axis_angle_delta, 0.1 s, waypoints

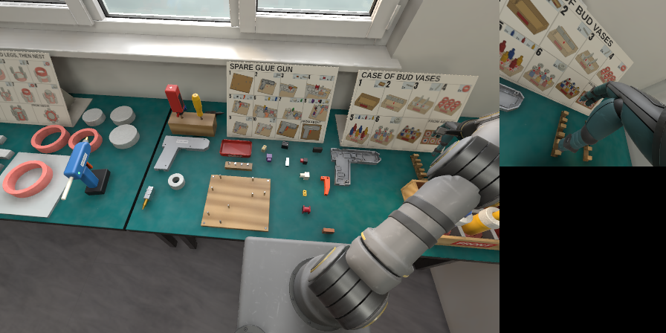R 511 -406 193, 1 2 -100, 93 -38 0, 72, tips 13 -3 104, 18 82 106, 4 82 105. Base. Head 4 57. Camera 9 163 770, 54 4 -84, 7 -100 0

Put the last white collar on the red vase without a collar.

position: 4.5 6.4 -1.0; rotation: 0.00 0.00 1.00 9.0; gripper: 7.2; thumb: 0.0 0.0 0.0; index: 0.0 0.0 0.0; middle: 0.0 0.0 0.0
base: 0.0 0.0 0.0
head: -0.7 0.0
